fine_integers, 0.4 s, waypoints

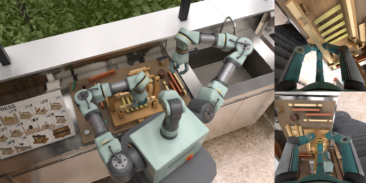R 329 -345 305, 0 0 -100, -71 70 0, 32, tips 0 -24 146, 22 12 147, -21 12 147. L 361 -104 152, 8 -3 -100, 96 -27 9, 9, tips 0 16 147, 8 -7 144, -7 -7 144. Base. Camera -245 350 1352, 46 -34 -82, -59 -81 0
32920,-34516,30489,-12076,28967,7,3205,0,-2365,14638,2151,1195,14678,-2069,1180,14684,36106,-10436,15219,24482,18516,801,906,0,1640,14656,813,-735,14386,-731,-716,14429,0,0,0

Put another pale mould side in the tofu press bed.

32919,-34522,30485,-12075,28963,9,3190,0,-2333,14595,2169,1198,14729,-2025,1157,14635,36036,-10494,12356,24466,18500,702,0,0,881,14244,560,-351,14201,-399,-243,14141,4,3,1
